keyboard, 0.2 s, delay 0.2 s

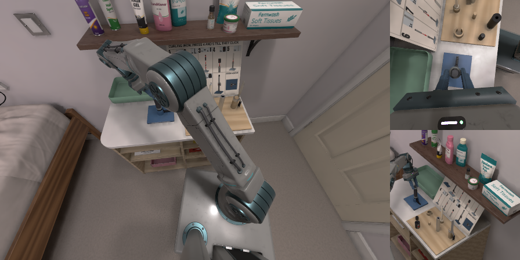R -200 450 494, 39 91 13, 32 0 -95, 28. Camera 1305, 0 84 54, 100 0 0

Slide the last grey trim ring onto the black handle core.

> z17
